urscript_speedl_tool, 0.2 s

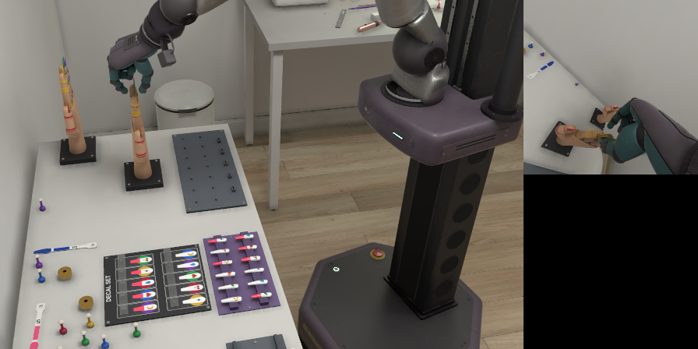R -258 616 1156, -2 94 34, -100 0 -8, 11, tips 15 29 124, 15 65 126, 6 44 74, -10 40 66, -21 39 60. Base. Camera 1629, 1 58 81, 100 -1 0

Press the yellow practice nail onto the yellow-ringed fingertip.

speedl(in_tool([0.018, 0.001, 0.053, 0.00, 0.00, 0.00]), a=5)
rq_move(227)
set_thumb([0.000, 0.000, 0.000])
set_index([0.000, 0.000, 0.000])
set_middle([0.000, 0.000, 0.000])
set_ring([0.000, 0.000, 0.000])
set_little([0.000, 0.000, 0.000])
set_base([0.000, 0.000, 0.00])
